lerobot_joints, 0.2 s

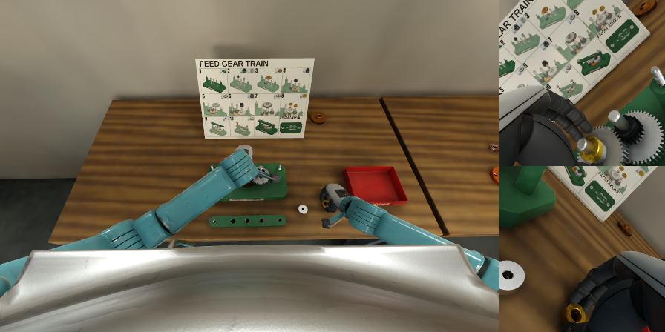R joints -2 48 -47 105 -6 -46 67, 325 -273 14, 0 0 -100, 100 0 0, 20, tips 14 28 124, 24 63 125, 6 64 125. L joints 20 5 -54 94 -12 -80 56, 412 6 110, 0 0 -100, -100 -1 0, 38, tips 15 -20 124, 24 -73 125, 6 -74 125. Torso joints 516. Base. Camera 86 -1 697, 50 -1 -87, -1 -100 0
{"right_j1.pos": -1.7, "right_j2.pos": 48.4, "right_j3.pos": -46.5, "right_j4.pos": 104.6, "right_j5.pos": -5.6, "right_j6.pos": -45.6, "right_j7.pos": 66.5, "right_grip.pos": 21, "right_thumb_x.pos": 14.3, "right_thumb_y.pos": 28.4, "right_thumb_z.pos": 124.1, "right_index_x.pos": 23.9, "right_index_y.pos": 63.0, "right_index_z.pos": 125.2, "right_middle_x.pos": 5.7, "right_middle_y.pos": 64.2, "right_middle_z.pos": 124.9, "left_j1.pos": 20.4, "left_j2.pos": 5.1, "left_j3.pos": -54.1, "left_j4.pos": 94.2, "left_j5.pos": -12.0, "left_j6.pos": -80.0, "left_j7.pos": 55.9, "left_grip.pos": 40, "left_thumb_x.pos": 14.9, "left_thumb_y.pos": -20.4, "left_thumb_z.pos": 124.0, "left_index_x.pos": 24.0, "left_index_y.pos": -73.2, "left_index_z.pos": 125.4, "left_middle_x.pos": 6.4, "left_middle_y.pos": -73.6, "left_middle_z.pos": 125.4, "t1.pos": 516.5, "forward.pos": 0.0, "left.pos": 0.0, "turn_left.pos": 0.0}

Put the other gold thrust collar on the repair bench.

{"right_j1.pos": -1.7, "right_j2.pos": 48.2, "right_j3.pos": -46.6, "right_j4.pos": 104.3, "right_j5.pos": -5.7, "right_j6.pos": -45.5, "right_j7.pos": 66.5, "right_grip.pos": 6, "right_thumb_x.pos": 14.8, "right_thumb_y.pos": 36.4, "right_thumb_z.pos": 122.1, "right_index_x.pos": 23.4, "right_index_y.pos": 59.0, "right_index_z.pos": 123.7, "right_middle_x.pos": 5.7, "right_middle_y.pos": 60.8, "right_middle_z.pos": 123.4, "left_j1.pos": 20.5, "left_j2.pos": 5.1, "left_j3.pos": -54.1, "left_j4.pos": 94.1, "left_j5.pos": -11.9, "left_j6.pos": -80.0, "left_j7.pos": 55.9, "left_grip.pos": 34, "left_thumb_x.pos": 14.9, "left_thumb_y.pos": -23.9, "left_thumb_z.pos": 124.0, "left_index_x.pos": 24.0, "left_index_y.pos": -69.2, "left_index_z.pos": 125.5, "left_middle_x.pos": 6.4, "left_middle_y.pos": -69.6, "left_middle_z.pos": 125.4, "t1.pos": 516.3, "forward.pos": -0.1, "left.pos": -0.1, "turn_left.pos": 0.0}
